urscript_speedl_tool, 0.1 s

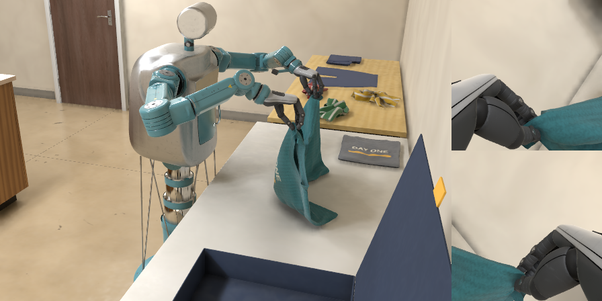R 230 515 1455, 41 91 -3, 91 -41 -3, 1, tips 11 36 124, 21 50 125, 4 53 128. L 374 548 1907, 33 91 -26, -68 42 60, 3, tips 12 -35 125, 22 -51 126, 5 -54 126. Base. Camera 890, 1 39 92, 100 -1 0

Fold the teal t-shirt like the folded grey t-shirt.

speedl(in_tool([-0.030, 0.063, -0.053, -0.31, -0.09, 0.21]), a=5) # right
rq_move(255) # right
set_thumb([0.000, 0.000, 0.000]) # right
set_index([0.000, 0.000, 0.000]) # right
set_middle([0.000, 0.000, 0.000]) # right
speedl(in_tool([-0.110, -0.052, -0.100, 0.26, -0.13, -0.35]), a=5) # left
rq_move(255) # left
set_thumb([0.000, 0.000, 0.000]) # left
set_index([0.000, 0.000, 0.000]) # left
set_middle([0.000, 0.000, 0.000]) # left
set_base([0.000, 0.000, 0.00])
